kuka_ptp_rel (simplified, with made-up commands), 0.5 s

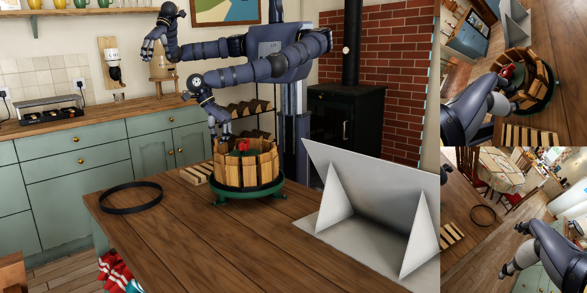R joints 80 56 -42 108 -111 103 -142, 531 -303 495, 0 0 -100, 100 0 0, 96, tips 15 -12 123, 21 106 124, 4 106 125, -13 107 122, -28 104 102. L joints 78 -1 -85 39 60 -109 141, 633 95 199, 1 -11 -99, 21 -97 11, 7, tips 15 -36 124, 23 -58 125, 6 -58 126, -10 -42 56, -22 -42 51. Torso joints 789. Base. Camera 1549 895 560, -72 -63 -30, -64 77 -7

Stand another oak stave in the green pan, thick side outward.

L: PTP_REL {A1 -1.78, A2 -5.44, A3 -1.59, A4 -9.74, A5 -2.07, A6 2.82, A7 -3.15}
L: GRIP(0.0)
